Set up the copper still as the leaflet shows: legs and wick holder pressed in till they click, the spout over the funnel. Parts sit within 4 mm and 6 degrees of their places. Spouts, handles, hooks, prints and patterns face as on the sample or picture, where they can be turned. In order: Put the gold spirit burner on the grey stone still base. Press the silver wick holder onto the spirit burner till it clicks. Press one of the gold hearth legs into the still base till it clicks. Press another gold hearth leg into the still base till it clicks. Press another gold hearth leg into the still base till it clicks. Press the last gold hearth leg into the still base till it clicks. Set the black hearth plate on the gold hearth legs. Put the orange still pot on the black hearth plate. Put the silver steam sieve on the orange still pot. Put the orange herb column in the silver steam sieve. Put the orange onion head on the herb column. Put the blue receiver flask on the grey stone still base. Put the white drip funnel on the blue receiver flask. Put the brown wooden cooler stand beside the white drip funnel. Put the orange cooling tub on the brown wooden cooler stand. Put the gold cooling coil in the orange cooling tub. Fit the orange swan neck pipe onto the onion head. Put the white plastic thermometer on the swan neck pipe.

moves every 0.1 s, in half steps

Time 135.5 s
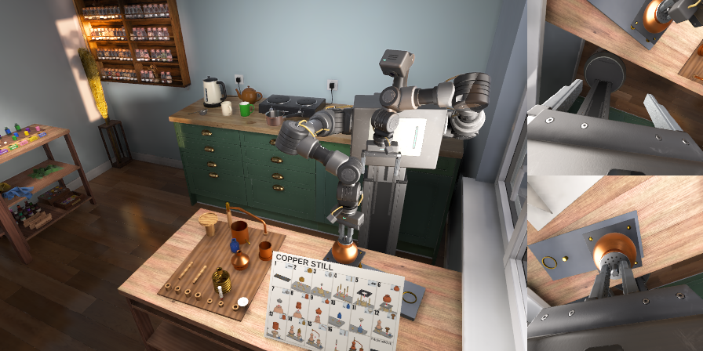C530 R560723503500600500422500562020e514628535 L598676542500600500403500526110e652590514

hold
R500486500
R498472501
R488458504
R476452511500500500540e479462526
R454452519500500500540e466460538
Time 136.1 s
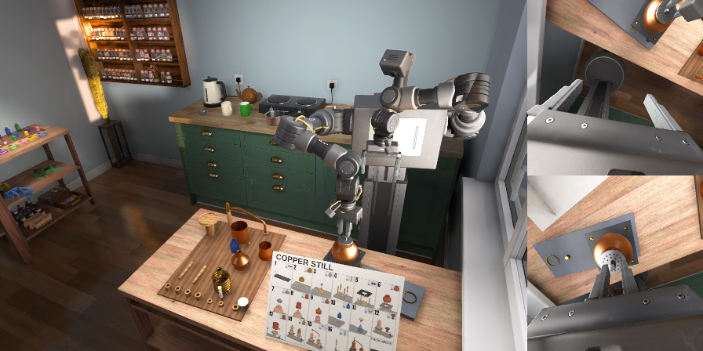C530 R557715504500600500422500562020e512623538 L598676542500600500403500526110e652590514

R435460527500500500540
R416482531500500500540
R405504534500500500527
R402524536
R407536536
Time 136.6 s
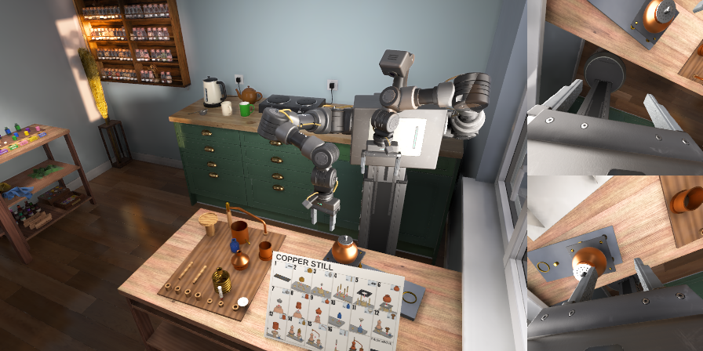C530 R537712512500600499422501562066e497621552 L598676542500600500403500526110e652590514

R409544536e445528557
R409544536
R408544534
R408546534
R407546536
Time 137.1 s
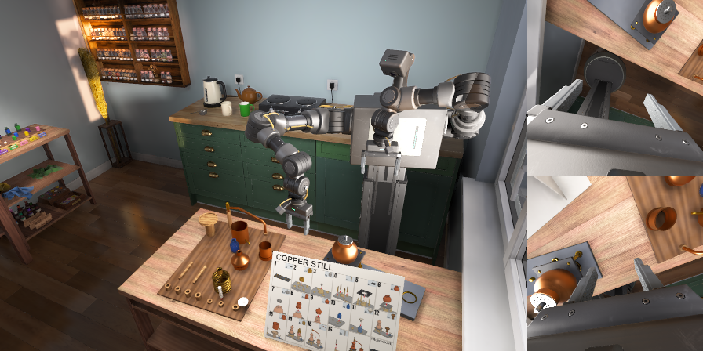C530 R514724521500600500422500562066e484629568 L598676542500600500403500526110e652590513

R407544536
R407544536e473524553
R410544533e476528551
R414544532e476538551
R420544530e479538546
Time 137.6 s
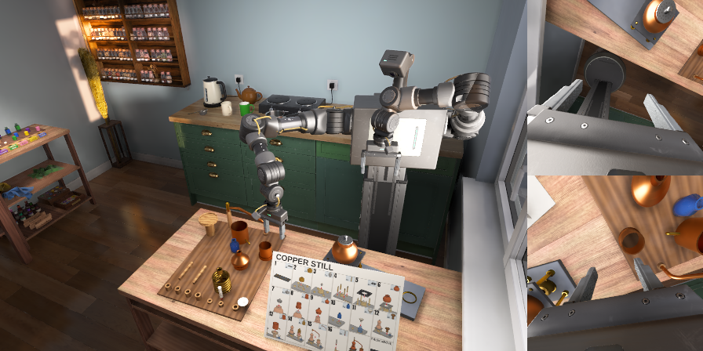C530 R491735530500600500422500562066e476638582 L598676542500600500403500526110e652590514

R440546523e489530526
R464546515e498524507
R484536505e500526500
R496524501e500522500
Re497512502
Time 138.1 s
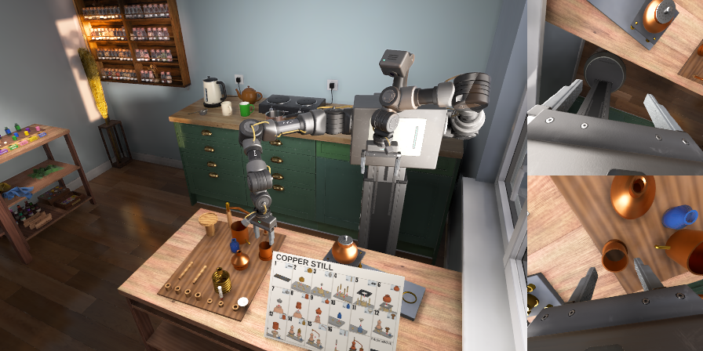C530 R482745533500600500422500562066e475644585 L598675542500600500403500526110e652590514

R501504502
hold
hold
hold
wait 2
R500516500
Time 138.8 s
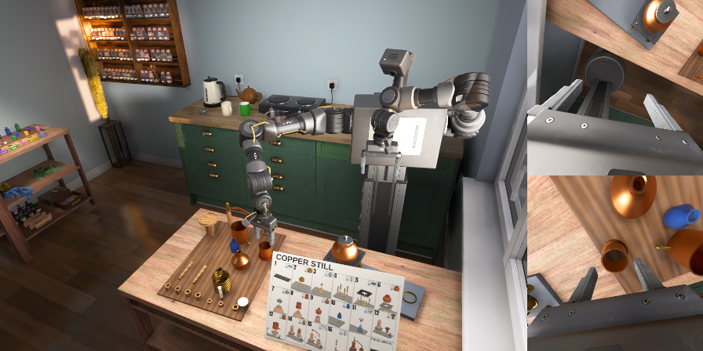C530 R482746534500600500422500562066e474645586 L598676542500600500403500526110e651590513

R500534500
R500548500
R502548499
R502540499
R500526500
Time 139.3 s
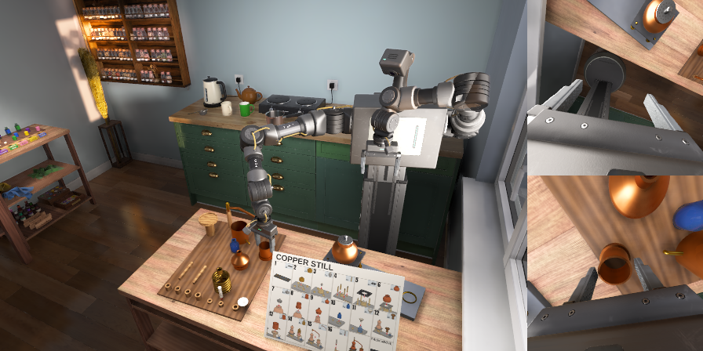C530 R482756533500600500422500562066e476650583 L598676542500600500403500526110e651590513

R500512500
hold
hold
R500500500500500500460
R500500500500500500460
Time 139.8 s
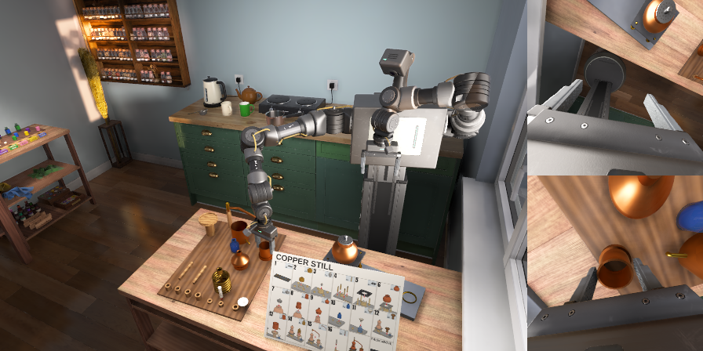C530 R482758533500600500422500562056e476651582 L598676542500600500403500526110e651590513

R500500500500500500460
R501500502500500500490
R501500502500500500490
R500500500500500500490
R500500500
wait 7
R500502500
hold
hold
R500488500
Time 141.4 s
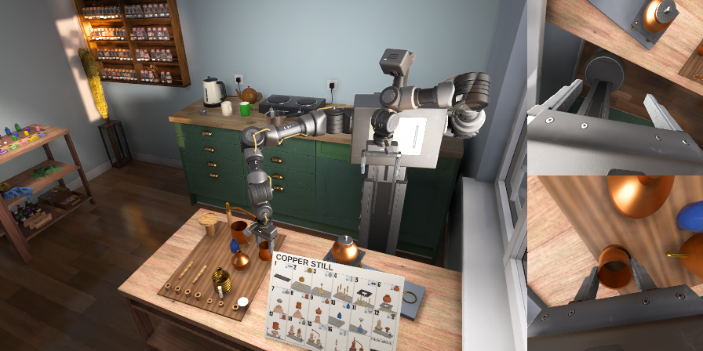C530 R482758533500600500422500562054e476651582 L598676542500600500403500526110e651590513

R502474499
R509456496
R520444493
R542436483
R562436476
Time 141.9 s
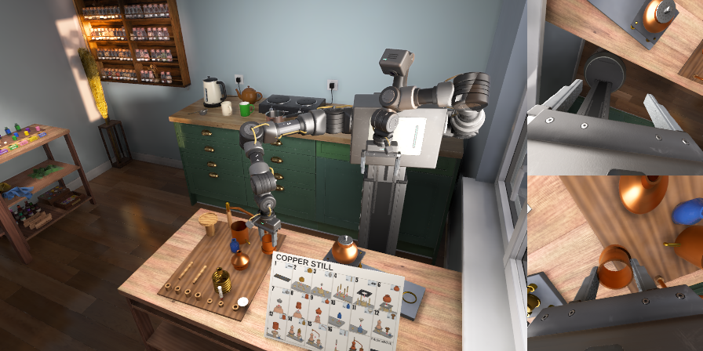C530 R487745531500600499422500562054e475646584 L598676542500600500403500526110e651590513

R577436469
R583436467
R586436468
R587436469e529460445
R584436469e532454446
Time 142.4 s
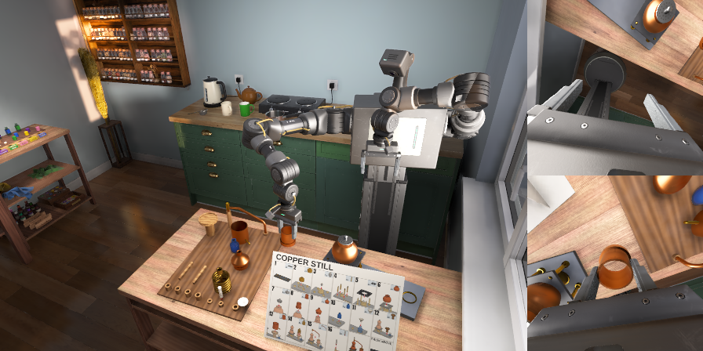C530 R508729523500600499422500562054e480638573 L598676542500600500403500526110e652590513

R584436469e539444443
R586436468e544442442
R586436468e551438441
R584438469e555436446
R584436469e557442449
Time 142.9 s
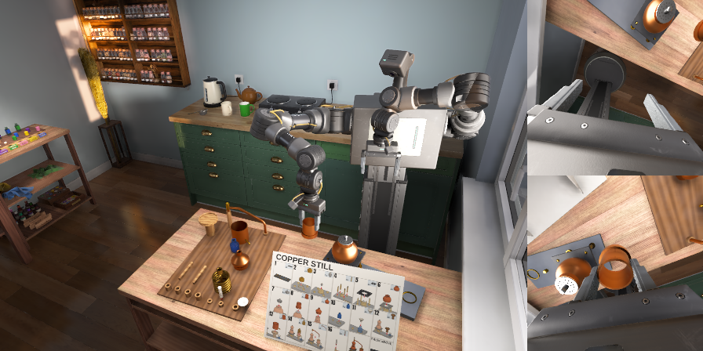C530 R529713515500600500422500562054e491623559 L598676542500600500403500526110e652590514

R583438470e556450455
R583442470e563446457
R581456468e567450457
R583472467e569464453
R580496470e564488452
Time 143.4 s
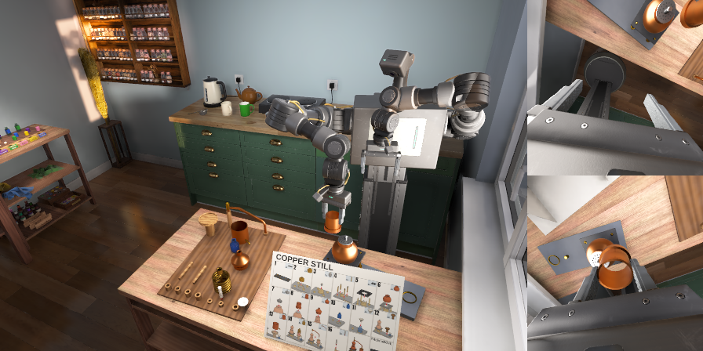C530 R550702507500600500422500562054e507611547 L598675542500600500403500526110e652590514

R569516473
R550534480
R530542487
R515540496
R504526499
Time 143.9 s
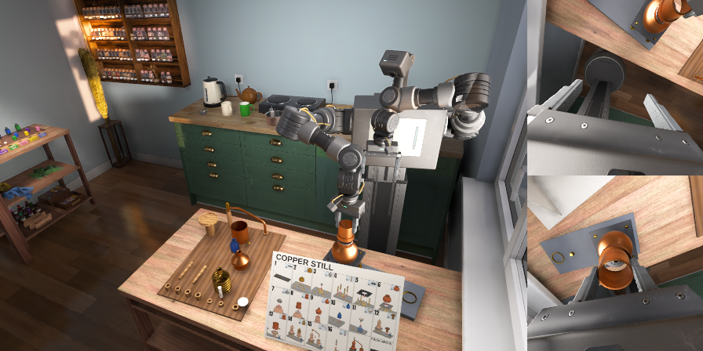C530 R560711503500600500422500562054e516616538 L598676542500600500403500526110e652590514

R500512500
R500504500
hold
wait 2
R501508502
R501516502
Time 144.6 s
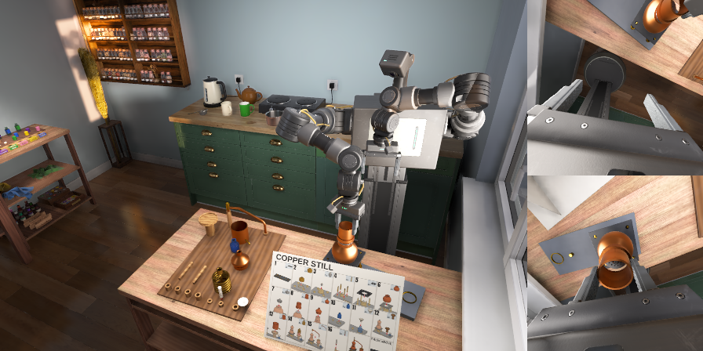C530 R560712503500600500422500562054e516617537 L598676542500600500403500526110e652590514

R501520502
R500518500
R500520500
R500518500
R500512500
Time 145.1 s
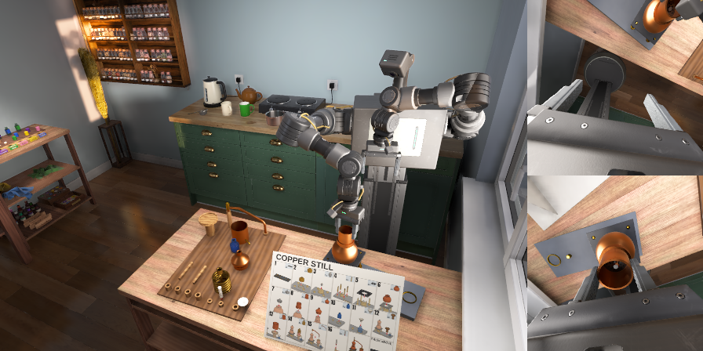C530 R560717503500600500422500562054e516621536 L598676542500600500403500526110e652590514

hold
hold
hold
R498506501498502501510
R498506501498502501509
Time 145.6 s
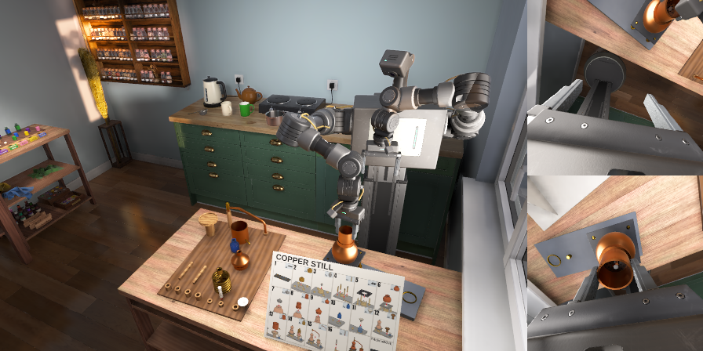C530 R560717503500600499422500563062e516621536 L598676542500600500403500526110e652590514

R498506501500500500500
R500500500
hold
hold
hold
hold
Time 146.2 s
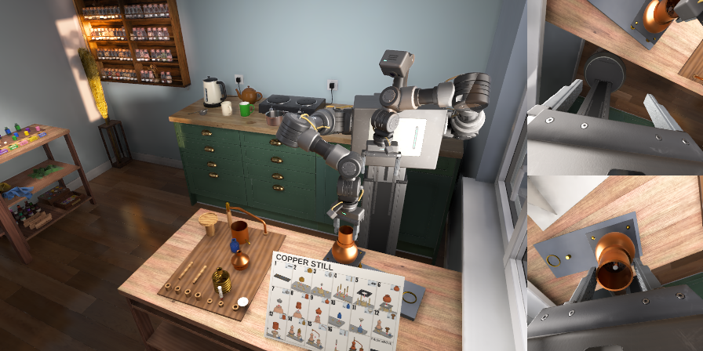C530 R560718503500600499422500562063e516621536 L598676542500600500403500526110e652590514

R500486500
R500470500
R496452501
R490440503500500500470
R466436505498500501500e481452534
